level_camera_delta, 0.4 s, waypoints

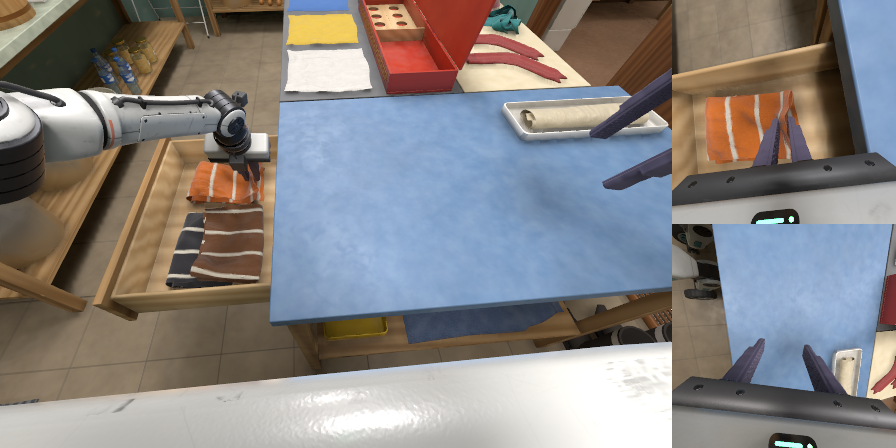R 374 258 286, -7 97 25, 9 -24 97, 71. L -224 536 518, -10 94 34, 99 7 8, 16. Base. Head -5 56. Camera 1249, 0 83 56, 100 0 0

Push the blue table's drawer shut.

R500500500 L511497501 B500500500
